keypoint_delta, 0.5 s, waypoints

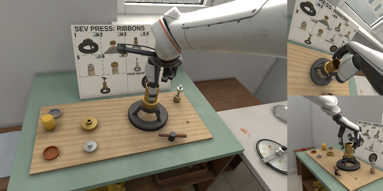R 71 410 508, 2 100 -2, 7 2 100, 58, tips 21 26 177, 34 106 178, 9 106 178, -14 57 94, -30 56 84. Camera 559, 7 65 75, 99 -10 0

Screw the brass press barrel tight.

R502498500540501512453500492t500500500m500500501r500500500l500500500
